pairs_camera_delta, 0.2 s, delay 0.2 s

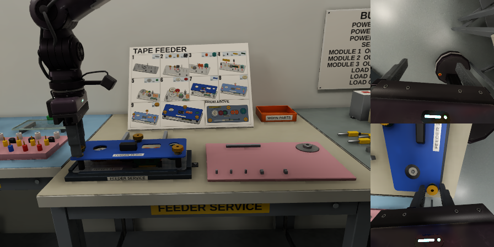R -241 54 623, 4 95 31, 13 31 -94, 32. L -424 74 307, 4 95 31, 65 -26 71, 110. Base. Camera 307, -4 -95 -31

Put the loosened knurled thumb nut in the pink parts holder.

R: position x=+1 y=+0 z=+0 rotation rx=+1.9 ry=+48.5 rz=+15.8 | L: position x=+0 y=+0 z=+0 rotation rx=+0.0 ry=+0.0 rz=+0.1
